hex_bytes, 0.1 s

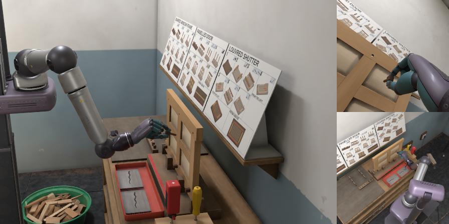R 8 599 1382, 92 33 23, 32 -94 8, 1, tips 15 35 125, 16 58 126, 7 45 62, -10 42 56, -22 42 51. Camera 1653, 1 35 94, 100 -3 0

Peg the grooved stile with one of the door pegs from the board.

6EB8568007447F97F0FFF800800800800800800800800800800800800800800800
